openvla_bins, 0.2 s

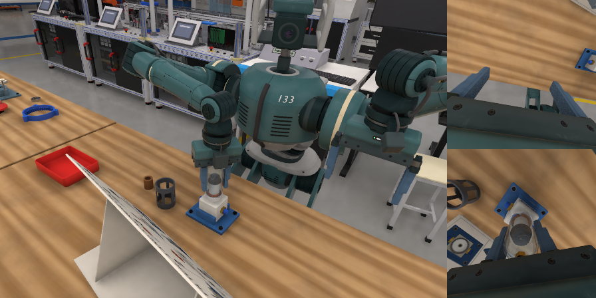R -22 88 718, -6 85 52, 96 -10 28, 44. L 259 65 533, -6 85 52, -83 -33 46, 110. Base. Camera 560, 6 -85 -52

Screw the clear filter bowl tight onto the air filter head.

127 128 128 123 199 171 80 128 128 128 128 128 128 255 128 128 128
